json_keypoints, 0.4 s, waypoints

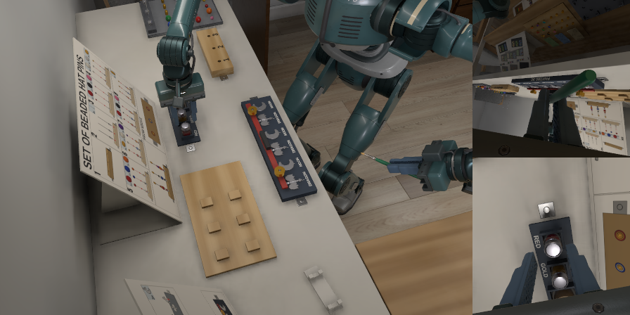R 594 -105 75, 1 -1 -100, 89 -46 1, 36. L 383 378 97, 16 -80 -57, 98 19 1, 7. Base. Camera 1025 535 843, -43 -45 -78, -70 72 -3
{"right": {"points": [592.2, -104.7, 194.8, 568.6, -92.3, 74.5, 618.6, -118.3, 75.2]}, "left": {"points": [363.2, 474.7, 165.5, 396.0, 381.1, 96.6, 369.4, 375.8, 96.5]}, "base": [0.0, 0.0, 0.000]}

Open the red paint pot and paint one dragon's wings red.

{"right": {"points": [593.2, -109.2, 169.3, 570.6, -93.5, 49.1, 618.1, -123.9, 49.5]}, "left": {"points": [363.3, 474.2, 165.9, 392.8, 380.1, 96.7, 372.7, 376.2, 96.6]}, "base": [0.0, 0.2, 0.000]}
